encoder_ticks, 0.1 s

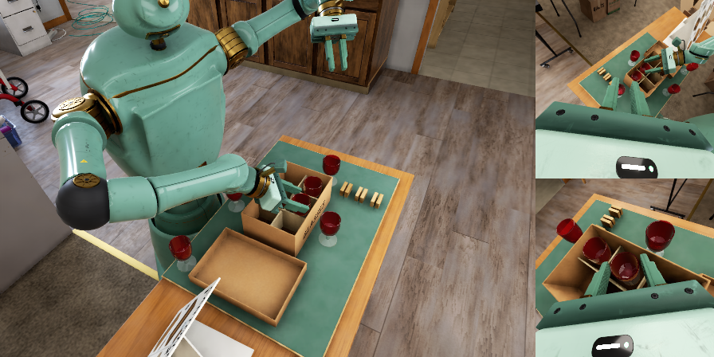R joints 112 30 -114 115 -149 37 56, 534 19 104, 47 62 -63, 79 -61 -1, 53. L joints 152 81 -107 122 -86 74 -20, 467 266 345, 54 -54 -64, -71 -71 0, 20. Torso joints 244. Base. Camera 868 -468 759, -48 53 -70, 77 64 -4
3318,2389,753,3358,358,2469,2682,53,3779,2967,831,3437,1069,2893,1817,20,244,0,0,2048

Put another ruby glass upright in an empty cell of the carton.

3396,2376,744,3360,462,2446,2648,64,3778,2968,831,3437,1069,2891,1816,20,244,0,0,2048
